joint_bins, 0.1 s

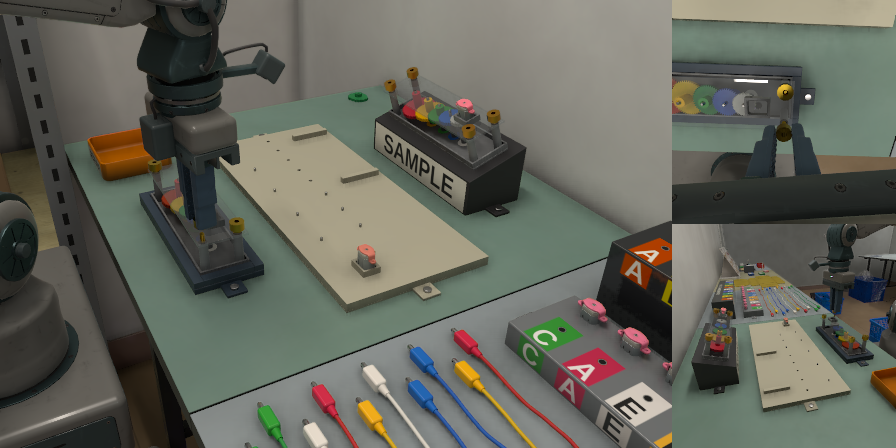R joints -51 -37 -49 135 -28 73 -170, 284 -95 910, 0 0 -100, 12 -99 0, 15. Torso joints 333. Camera 112 -695 1275, 41 74 -53, 88 -48 1

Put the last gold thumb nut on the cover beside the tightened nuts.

125 126 126 130 125 127 131 20 128
